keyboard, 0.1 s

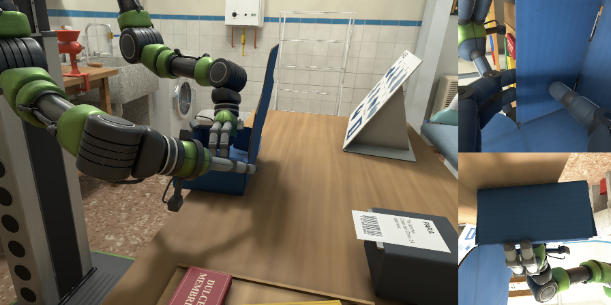R -46 265 599, 19 46 87, -98 1 20, 126, tips 0 -102 127, 12 103 129, -12 102 129. L -12 279 643, -8 39 -92, 10 92 38, 32, tips 0 25 146, 12 -24 147, -12 -24 147. Base. Camera 1206, 1 37 93, 100 -3 0

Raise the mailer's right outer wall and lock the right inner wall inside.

R> d2 f8 w13 i2 l1 L> x15
